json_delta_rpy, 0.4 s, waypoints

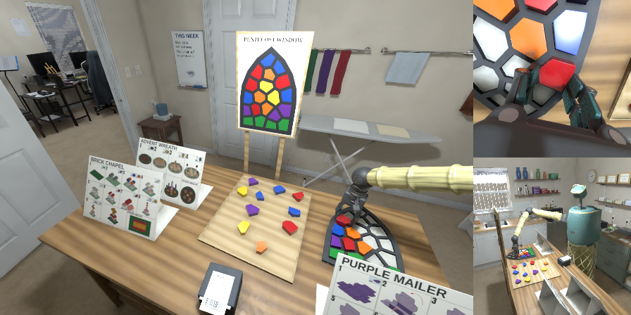R 733 -505 909, 0 1 -100, 67 74 1, 54. Base. Head 0 33. Camera 139 -2 1627, 83 0 -55, 0 -100 0

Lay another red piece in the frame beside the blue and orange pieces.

{"arm": {"position": {"x": 0.6, "y": -1.2, "z": -3.1}, "grip": 0.39}, "base": {"forward": 0.0, "left": 0.1, "turn_left": 0.0}, "head": {"pan": 0.1, "tilt": 0.0}}
